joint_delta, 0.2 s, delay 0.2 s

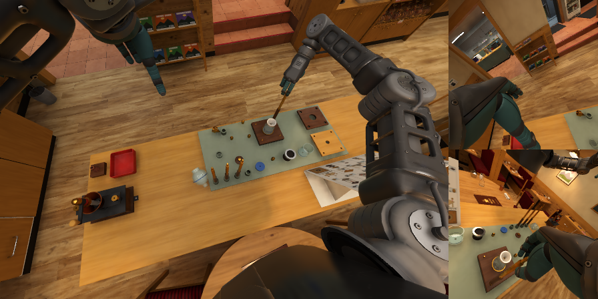R joints 79 62 -83 49 119 -105 -121, 499 -541 274, 0 0 -100, -34 94 0, 21, tips 15 29 125, 24 65 125, 6 64 125, -10 40 66. L joints 110 14 -78 89 74 -97 72, 532 -38 564, 0 0 -100, -100 0 0, 96, tips 15 12 123, 21 -106 124, 4 -106 125, -13 -107 122. Torso joints 496. Head -31 67. Camera 210 -30 796, 33 -20 -92, -52 -86 0

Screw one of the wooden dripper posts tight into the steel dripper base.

R502492499491488487482501t500500500i500500500m500500500r500500500
